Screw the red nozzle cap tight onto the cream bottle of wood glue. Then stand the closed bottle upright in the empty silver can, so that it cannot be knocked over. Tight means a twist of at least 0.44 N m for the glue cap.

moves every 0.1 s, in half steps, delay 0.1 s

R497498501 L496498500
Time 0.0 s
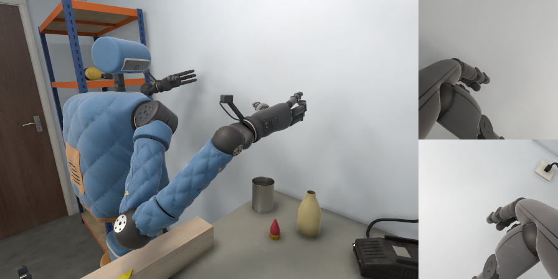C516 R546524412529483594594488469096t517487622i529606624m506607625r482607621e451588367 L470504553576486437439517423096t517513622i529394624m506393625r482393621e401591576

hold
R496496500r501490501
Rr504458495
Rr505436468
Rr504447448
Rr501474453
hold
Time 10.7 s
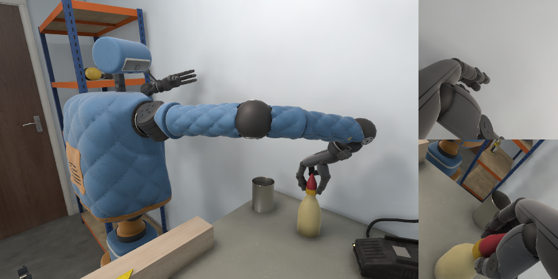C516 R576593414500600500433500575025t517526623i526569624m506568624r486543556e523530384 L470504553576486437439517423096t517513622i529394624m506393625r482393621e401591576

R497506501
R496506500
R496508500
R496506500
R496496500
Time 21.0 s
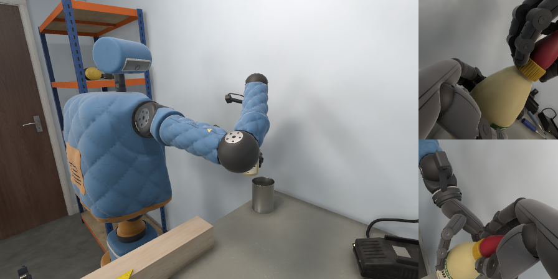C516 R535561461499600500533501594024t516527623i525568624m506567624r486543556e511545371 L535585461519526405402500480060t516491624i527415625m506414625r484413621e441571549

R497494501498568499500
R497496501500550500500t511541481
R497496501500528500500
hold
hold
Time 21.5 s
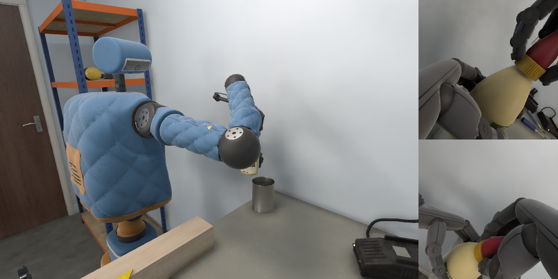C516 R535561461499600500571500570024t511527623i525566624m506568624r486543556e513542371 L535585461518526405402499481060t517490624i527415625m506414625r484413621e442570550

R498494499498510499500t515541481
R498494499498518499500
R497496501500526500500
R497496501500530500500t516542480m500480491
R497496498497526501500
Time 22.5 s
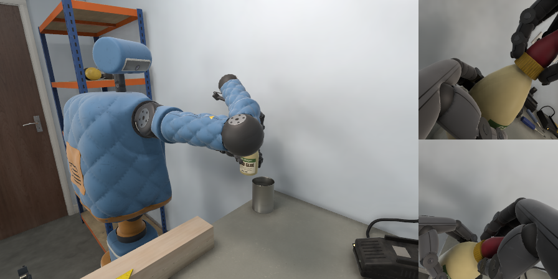C516 R536561461500600500586500551024t512526623i525566624m506568624r486543556e515536373 L535585461518526405402499482058t517490624i527415625m506415625r484414621e442569550

R496496500498502499500 Lt504467494i498520498m500512498r500506500
R496496500498490499500 Lt501489500i499507500m500504500r500502500
R497496498499478502500 Lt500501500i500499500m500499500r500499500
R497496498499478502500 Lt500501500i500498500r500499500
R497496498500482500500 Lt500501500i500497500m500497500r500498500
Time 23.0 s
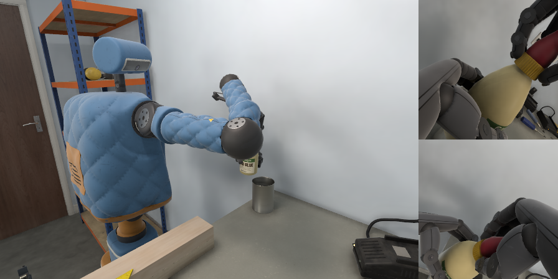C516 R536561461499600500579501561024t521526624i525568624m506565624r486543556e514539372 L535584461518526405402500481060t517491624i527416625m506415625r484413621e442570550

R496496500500484500500t504541481i498476491m500485493 Lt501501500i500497500m500497500r500497500
R496496500500488500500 Lt501505500i501494500m500494500r499494500
R496496500500490500500t498539482i498474491 Lt501512500i501489500m500490500r499490500
R497496501500490500500 L495498504t500518498i501485499m500486499r499486500
R504494493500488500500 L492498519t500515498i501487498m500487499r499490500
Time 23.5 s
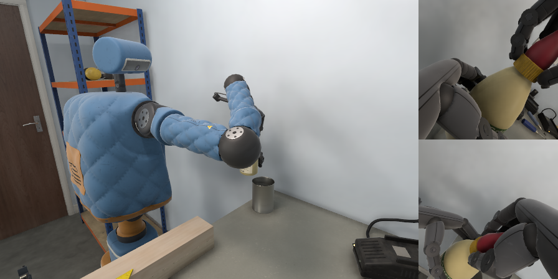C516 R535561461499600500571501571023t527527623i526570625m506564624r486543556e513543371 L535584461520526405402500480079t517501624i528405625m506406625r483404621e441571550

R513496487500486500500t498539481 L488496537t500506499i501494499m500493500r499493500
R521496483500484500500 L479494555i500499500m500498500r500499500
R526496479500482500500 L468492565503500499500t500498501m500501500
R526496479500480500500t500539482m500483492 L458488565507500500500t500498501i500502501
R524496477500480500500 L450486558509500501500e467478566
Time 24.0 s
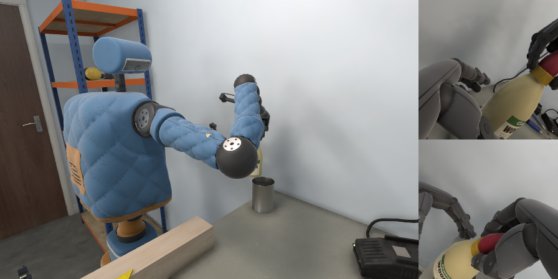C516 R541562457499600500559501580024t522528623i526570625m506566624r486543556e510549370 L531584475520528406402500479096t517511623i529396624m506397625r482396621e435570564

R520496480501482498500 L448484547509502501500e468478558
R516496482499486497500 L452486533509502501500e472484544
R508496491498492499500 L470490516
hold
Rt502539482i498475491
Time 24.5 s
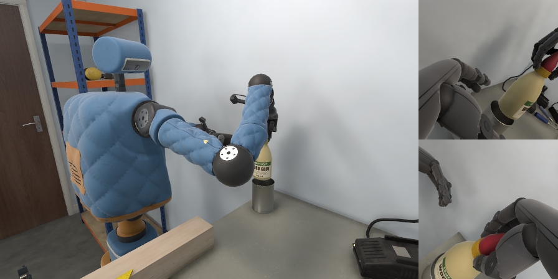C516 R546562452500600499548501587024t519527623i526569625m506567624r486543556e509552370 L521581484520534408402501479096t517509623i529398625m506397624r482397621e428567574

hold
R496494500
hold
hold
R498504499506500499500
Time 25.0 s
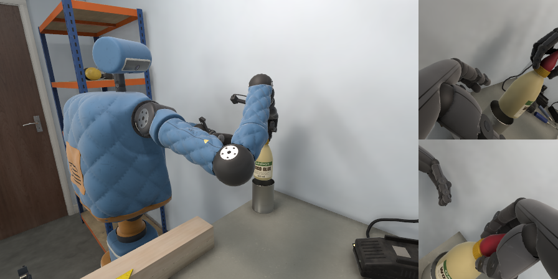C516 R546562452500600499549501587024t516528623i525569625m506568624r486543556e509552370 L521582484519534408402500480096t517509623i529398625m506397624r482397621e428567574

R500512500508500498500e487520494
R500516500 L496498500
R497520501
R494528501
R496536500
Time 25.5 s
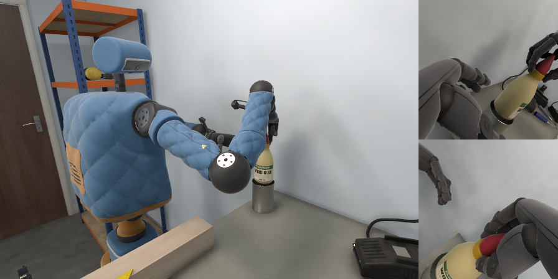C516 R547567453500600503549497587024t516528623i525569625m506568624r486543556e506557369 L521582484519534408402500480096t517509623i529398625m506397624r482397621e428567574

R497546501
R497554501
R496556500t507539482m500480491
R496554500
R496546500e483514494
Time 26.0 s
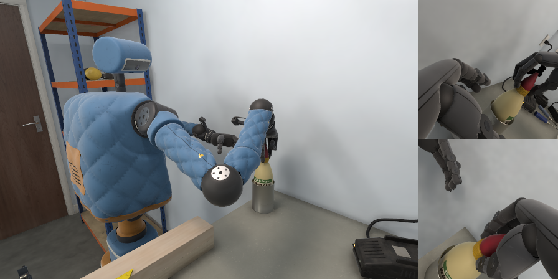C516 R547582453500600503549497587024t516528623i525569625m506568624r486543556e500565368 L521582484519534408402500480096t517509623i529398625m506397624r482397621e428567574

R497540501
R497534501
R497526501
R496518500
R496510500
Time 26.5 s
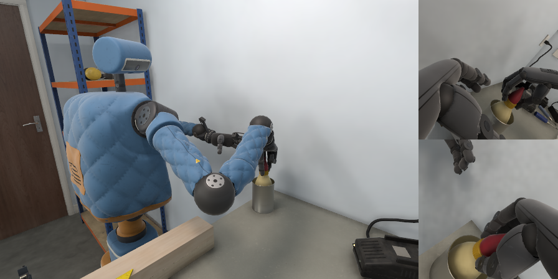C516 R547593453500600503549498587024t516528623i525569625m506568624r486543556e497568367 L521582484519534408402500480096t517509623i529398625m506397624r482397621e428567574

R497502501
hold
hold
R496500500t505530489i499481494m500485494
Rt502511497i500493498m500495498
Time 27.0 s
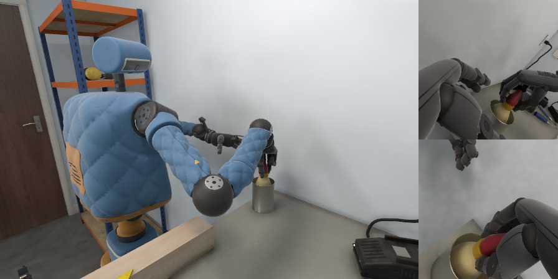C516 R547594453500600503549497587024t516527623i525569625m506568624r486543556e497568367 L521582484519534408402500480096t517509623i529398625m506397624r482397621e428567574

Rt500499500i500501500m500501500
R498500499
Rt500499500i500502500m500502500
Rt500499500i500502500m500502500
Rt500494500i501505500m500506500r500499502
Rt500490500i501509500m500509500r500499505
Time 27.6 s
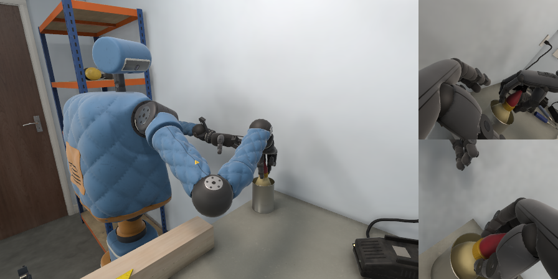C516 R547595453500600503549497587031t517524624i526572625m506571624r486543556e497568367 L521582484519534408402500480096t517509623i529398625m506397624r482397621e428567574

Rt500492500i501506500m500506500r500499505
Rt500497500i500502500m500502500r500499505
R497492501t500498500i500500499m500501500r500499505
R497470501t500495500i500504500m500505500r500499505
R497446501
